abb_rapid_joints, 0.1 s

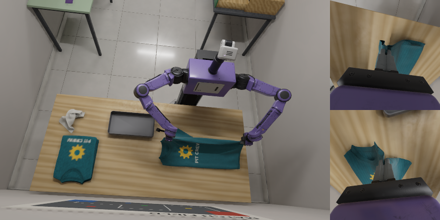R joints 105 59 58 112 -66 -82 -14, 459 -258 941, 0 1 -100, -100 3 0, 4. L joints 124 68 36 111 -65 -77 -31, 450 351 941, 1 0 -100, 100 1 1, 4. Torso joints 822. Base. Camera 851 -409 2479, -38 7 -92, -5 99 10
T_ROB_R: MoveAbsJ [104.8,59.4,58.2,112.1,-66.2,-82.2,-13.9], vmax, fine, tool0;
T_ROB_R: g_MoveTo 4.4;
T_ROB_L: MoveAbsJ [124.4,67.8,35.6,111.3,-64.6,-76.8,-31.1], vmax, fine, tool0;
T_ROB_L: g_MoveTo 4.2;
Set_torso [821.7];
Set_base [0.0,0.0,0.0];

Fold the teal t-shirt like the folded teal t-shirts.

T_ROB_R: MoveAbsJ [107.0,56.6,61.0,106.4,-59.4,-86.9,-17.5], vmax, fine, tool0;
T_ROB_R: g_MoveTo 0.0;
T_ROB_L: MoveAbsJ [125.1,63.8,39.0,105.5,-57.3,-80.9,-33.3], vmax, fine, tool0;
T_ROB_L: g_MoveTo 0.0;
